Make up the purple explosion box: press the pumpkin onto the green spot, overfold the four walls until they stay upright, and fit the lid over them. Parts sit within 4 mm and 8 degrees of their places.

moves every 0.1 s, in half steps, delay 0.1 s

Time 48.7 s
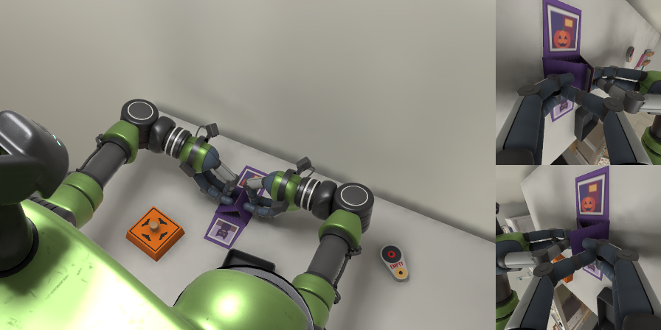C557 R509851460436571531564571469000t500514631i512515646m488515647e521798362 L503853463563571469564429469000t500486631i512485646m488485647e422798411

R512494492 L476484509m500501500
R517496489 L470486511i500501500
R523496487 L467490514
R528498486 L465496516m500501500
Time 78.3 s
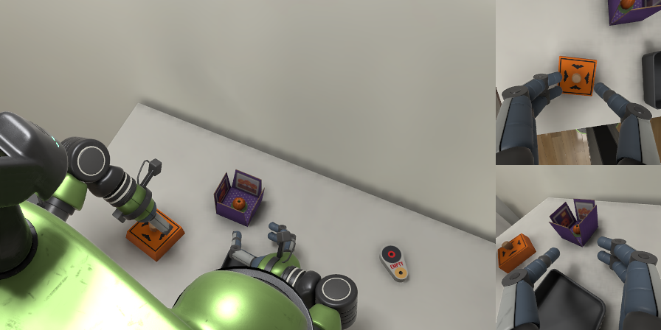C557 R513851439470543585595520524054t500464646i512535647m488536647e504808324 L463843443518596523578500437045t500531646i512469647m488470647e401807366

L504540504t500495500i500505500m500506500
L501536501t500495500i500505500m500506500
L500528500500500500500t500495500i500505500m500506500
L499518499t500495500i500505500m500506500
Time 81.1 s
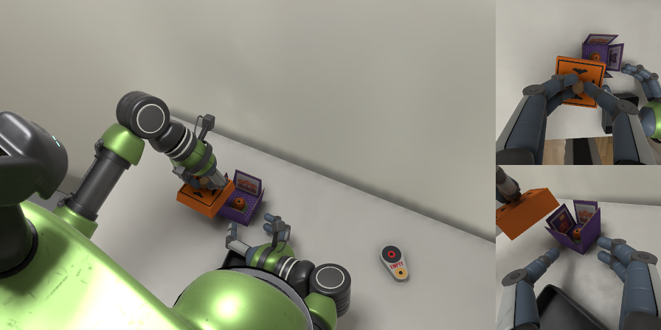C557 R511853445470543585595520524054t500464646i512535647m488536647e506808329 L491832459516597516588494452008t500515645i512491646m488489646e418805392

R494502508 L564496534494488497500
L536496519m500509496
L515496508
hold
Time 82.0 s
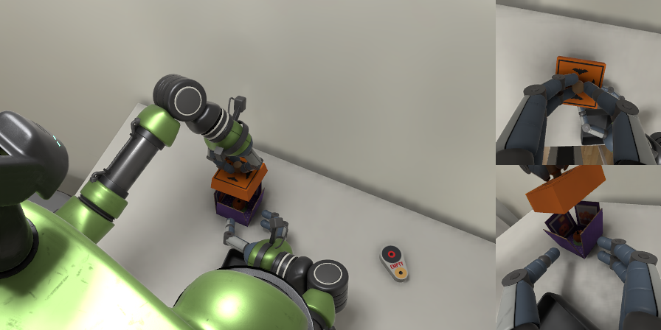C557 R510854447469542585595521524054t500464646i512535647m488536647e507807331 L504832467516598514591491460007t500515645i512491646m488489646e427801401

R495498507500500497500 L496518496497492508500
R495498510t500505500i500495500m500495500 L497524497497494508500
R494498511m500498500 L499524499
R494498511t500508498i500494499m500494499 L499518499
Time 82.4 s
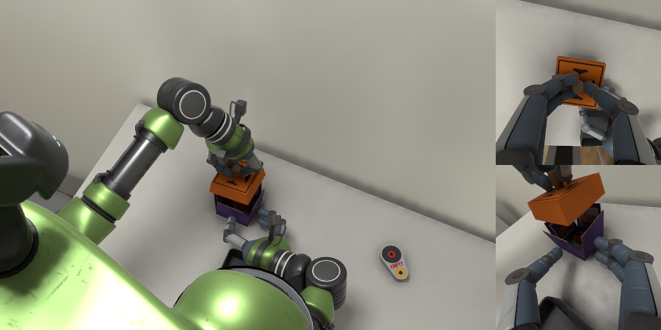C557 R510854449470543585595520524045t500469646i512531647m488531647e507807331 L504835466512599513593494463007t500515645i512491646m488489646e427801401

R494498511t500501500i500499500m500498500 L499512496
L500506489
L504502483
Rm500501500 L506498480
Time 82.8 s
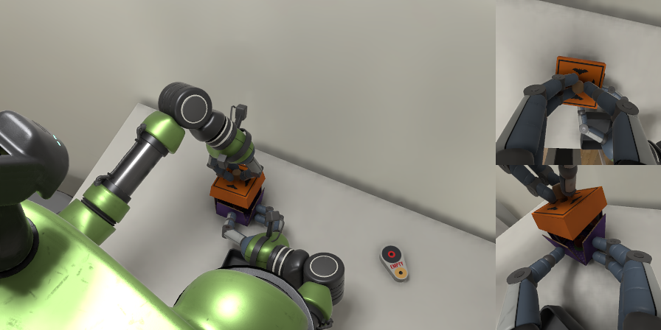C557 R509854451470543585595520524040t500471645i512529647m488528646e508807333 L504838465511599513593494463007t500515645i512491646m488489646e427801400

L506496480
hold
hold
hold
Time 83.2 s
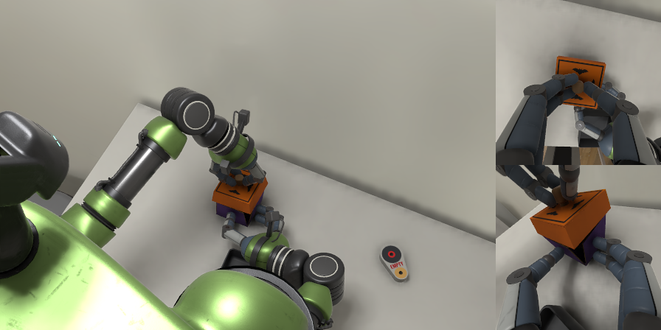C557 R509854451470543585595520524042t500470646i512529647m488529646e508807333 L505837463511599513593494463007t500515645i512491646m488489646e427802399

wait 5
R499500501t500503500i500498500m500498500 L499498499501500501500
R498500504t500509498i500493499m500494499 L499498496506500503500
R498498504t500503500i500498500m500498500 L499500493511500503500
Rt500507498i500494499m500494499 L502504490515500505500
Rt500508498i500492498m500492499 L500508492517500506500
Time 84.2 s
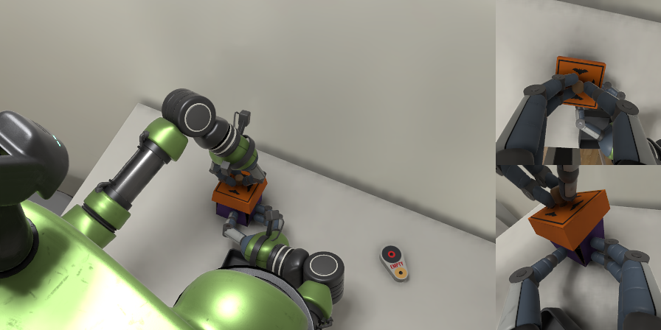C557 R509854452470543585595520524033t500475645i512525646m488526646e508807333 L505837462510598517593497463007t500515645i512491646m488489646e426802397

Rt500505499i500495499m500495499 L500510494517500506500
Rt500499500i500499500m500499500
Rt500496501i500503501m500502501
Rt500495501m500503501 L497500500503500500500t500491497i500509496m500510496
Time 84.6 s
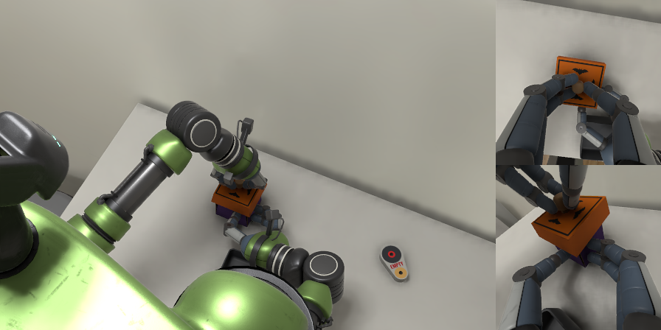C557 R509854451470543585595520524023t500480644i512520646m488521645e508807333 L505839462506597525593504463007t500515645i512491646m488489646e426803395

Ri500503500
Rt500497501m500503500 L499498499
Ri500502500
hold
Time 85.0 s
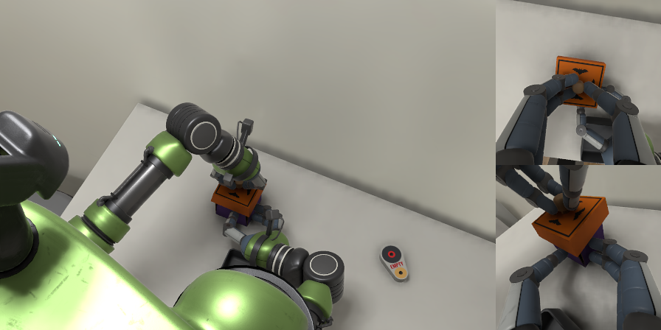C557 R509854452470543585595520524030t500476645i512523646m488523646e508807333 L505839462506596526593504463007t500515645i512492646m488490646e426803394

Rt500499500
R499500496t500498500i500502500m500502500 L499500499499500499500
R500500492500498500500t500494501i500506501m500505501 L496504501496500498500
R504498480t500490501i500510501m500510501 L496506501496500498500
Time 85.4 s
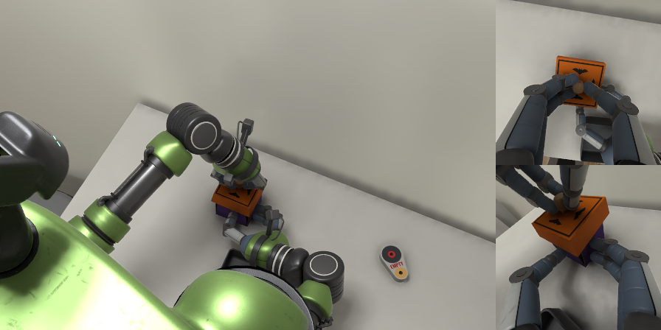C557 R509854451470543585595520524033t500474645i512525646m488525646e508807333 L505839462507596526593504463007t500515645i512492646m488490646e426803394

R510498466t500489500i500511500m500511500 L497510503
R515496454 L499510499499500499500
R518488448i500504500 L499512499
R516484450m500501500 L497512497
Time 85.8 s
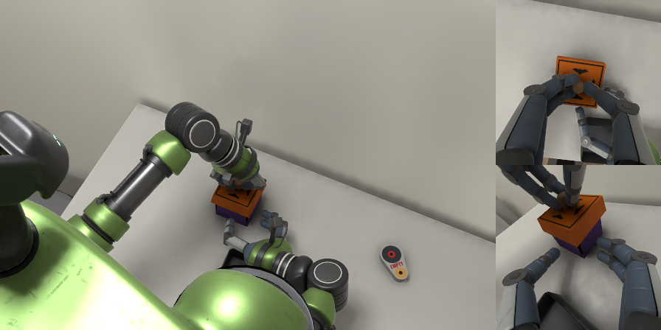C557 R511854445469543585595520525056t500463646i512536646m488536647e506808328 L505841462507597524593502463007t500515645i512492646m488490646e425803395

R513486461 L499512499
R508490473 L499510499
L500508500
R500498494
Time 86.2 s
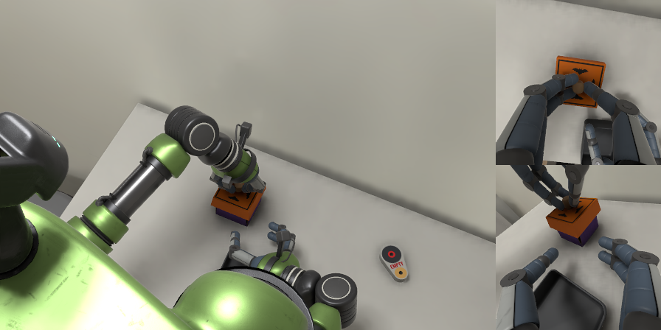C557 R513852439469543585595520525058t500462645i512537647m488537647e504808325 L505843462507597523593502463007t500515645i512492646m488490646e425803394

L499500499
L499498499
hold
L499498499
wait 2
Lt500495498i500505498m500506497
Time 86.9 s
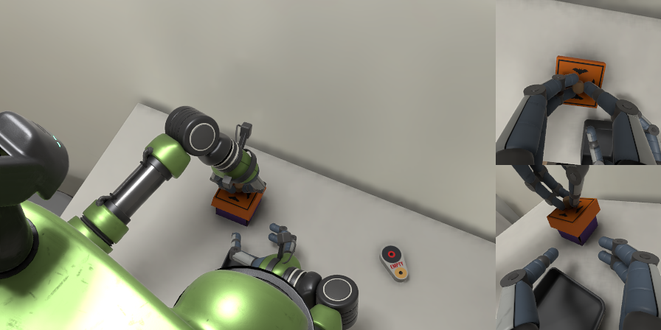C557 R514852438469543585595520525058t500462645i512537647m488537647e504808325 L505843462508597524593502462007t500515645i512492646m488490646e425803394

L499496499t500499500i500501500m500501500
L499494499t500501500i500499500m500499500
L499492499t500502500i500497500m500497500
Lt500503500i500496500m500496500
Lt500507500i500489500m500492500
Lt500514500i500482500m500484500
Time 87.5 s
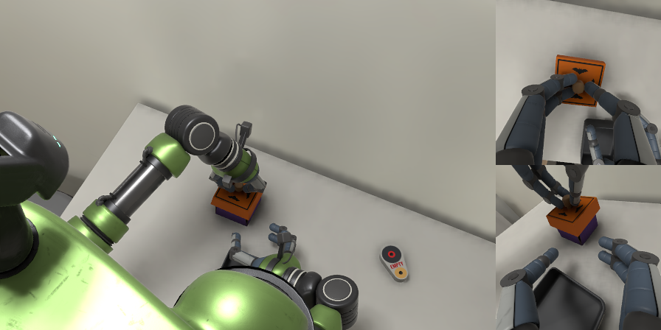C557 R514852438469543585595520525058t500462645i512537647m488537647e504808325 L505843462508597524593502463013t500518646i512489646m488487646e425803395

L499498499t500510500i500485500
hold
hold
R502492487t500492500i500507500m500508500 L497476497t500506500i500493500m500493500
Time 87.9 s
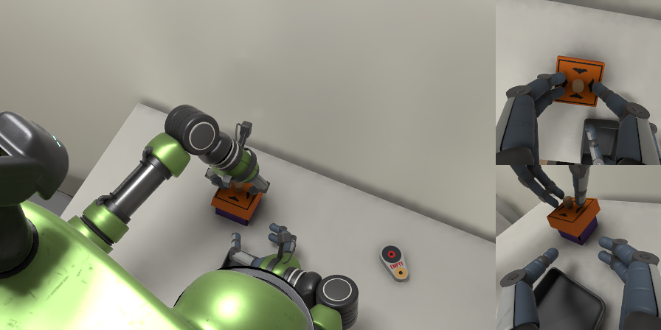C557 R514852438469543585595520525058t500462645i512537647m488537647e504808325 L505842462508597524593502462040t500529646i512472646m488472646e425803395

R507486475i500508500m500509500 L496452493t500512500i500487500m500488500
R512478462i500507500m500507500 L490432471t500511500i500489500
R516476455t500497500 L484428450
R513478458 L481436441
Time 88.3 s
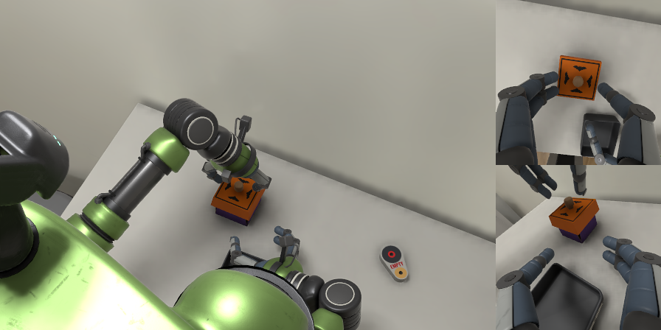C557 R515850435469543585595520525072t500455645i512544647m488544647e502808322 L505836461508597524593502462060t500539646i512462647m488462646e425803394

R510482466 L484450450
R504488480 L489470467
R503494492
hold
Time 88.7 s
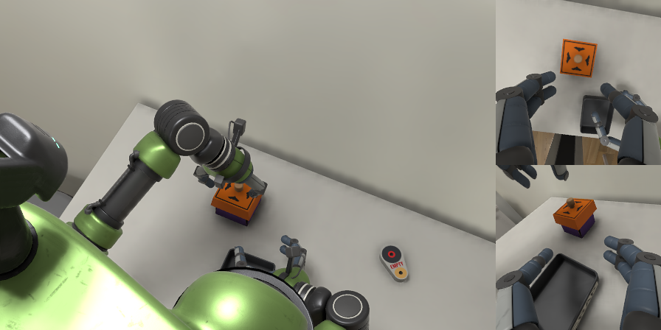C557 R517846429469543585595520525074t500454645i512545647m488545647e499807319 L502826452508597524593502462065t500542646i512460646m488460646e423804390

hold
hold
hold
hold
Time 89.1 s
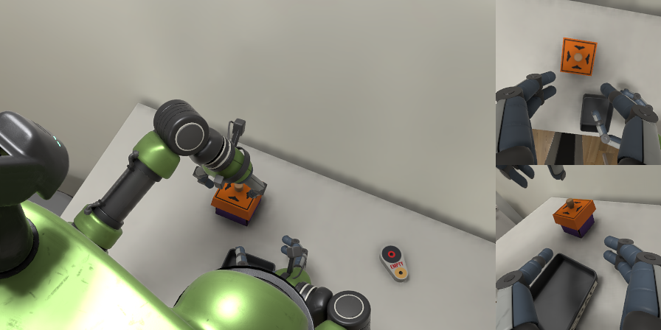C557 R517846429469543585595520525074t500454645i512545647m488545647e499807319 L502826452508597524593502462065t500542646i512460646m488460646e423804390

hold
hold
hold
hold
